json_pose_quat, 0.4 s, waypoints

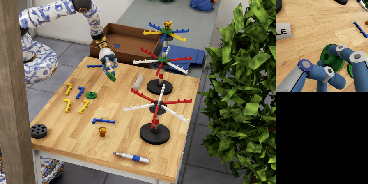R 515 151 79, 60 -59 -53, -71 -70 -3, 31, tips 0 29 102, 19 11 148, -18 10 148. Base. Camera 1036 -1544 1132, -18 82 -55, 96 27 7
{"arm": {"position": [0.515, 0.151, 0.079], "rotation": [0.174, 0.805, -0.345, 0.451], "gripper": 0.031, "thumb": [0.000, 0.029, 0.102], "index": [0.019, 0.011, 0.148], "middle": [-0.018, 0.010, 0.148]}, "base": [0.000, 0.000, 0.000]}

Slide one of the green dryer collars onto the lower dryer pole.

{"arm": {"position": [0.508, 0.150, 0.062], "rotation": [0.337, 0.888, 0.044, 0.310], "gripper": 0.016, "thumb": [0.000, 0.028, 0.102], "index": [0.006, 0.010, 0.144], "middle": [-0.005, 0.008, 0.143]}}
